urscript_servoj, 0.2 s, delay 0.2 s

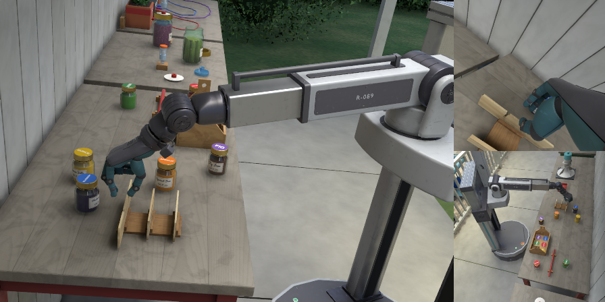R joints 7 82 153 -12 -47 21, 781 -110 899, 1 0 -100, 92 -39 0, 22, tips 15 29 122, 24 66 123, 6 66 123, -9 31 78, -19 33 70. Torso joints 683. Base. Camera 1049 841 1523, -43 -78 -45, -90 42 12
servoj([0.1305, 1.4386, 0.153, -0.2142, -0.8171, 0.3636])
rq_move(196)
set_thumb([0.015, 0.029, 0.122])
set_index([0.024, 0.066, 0.123])
set_middle([0.006, 0.066, 0.123])
set_ring([-0.009, 0.031, 0.078])
set_little([-0.019, 0.033, 0.070])
set_torso([0.683])
set_base([0.000, 0.000, 0.0000])

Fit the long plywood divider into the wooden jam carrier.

servoj([0.1360, 1.3862, 0.153, -0.2366, -0.7706, 0.3847])
rq_move(195)
set_middle([0.007, 0.066, 0.123])
set_ring([-0.009, 0.032, 0.077])
set_little([-0.017, 0.032, 0.071])
set_base([0.000, 0.000, -0.0001])
